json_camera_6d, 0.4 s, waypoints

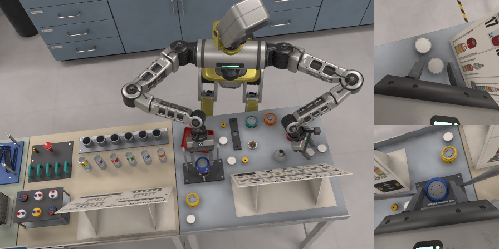R 65 164 1643, 11 89 44, -99 11 3, 62. L 549 119 1715, 58 58 57, -43 81 -40, 55. Base. Camera 1625, -8 -48 -88
{"right": {"position": [0.065, 0.164, 1.643], "rotation": [0.022, 0.438, -0.899, -0.993, 0.113, 0.031], "gripper": 0.062}, "left": {"position": [0.549, 0.119, 1.715], "rotation": [0.692, 0.009, -0.722, -0.427, 0.811, -0.400], "gripper": 0.055}, "base": [0.000, 0.000, 0.000]}

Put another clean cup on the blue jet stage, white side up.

{"right": {"position": [0.065, 0.162, 1.640], "rotation": [0.027, 0.443, -0.896, -0.992, 0.123, 0.031], "gripper": 0.070}, "left": {"position": [0.548, 0.118, 1.714], "rotation": [0.692, 0.009, -0.722, -0.427, 0.811, -0.400], "gripper": 0.001}, "base": [0.000, 0.000, 0.000]}
